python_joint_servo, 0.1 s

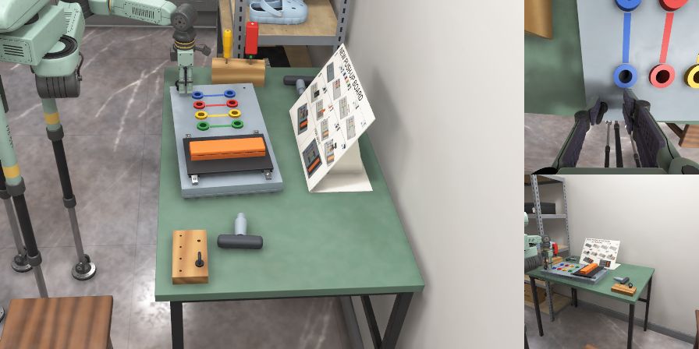R joints -109 101 85 117 78 90 -28, 505 328 74, -1 0 -100, 33 -94 0, 37. Torso joints 607. Base. Camera 993 -1410 1197, -9 76 -64, 98 17 6
arm.servo_j([-1.900, 1.764, 1.485, 2.039, 1.362, 1.566, -0.486])
arm.gripper.move(0.037)
torso.move(0.607)
base.move(0.000, 0.000, 0.000)

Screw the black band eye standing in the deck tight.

arm.servo_j([-1.894, 1.778, 1.482, 2.087, 1.346, 1.545, -0.663])
arm.gripper.move(0.036)
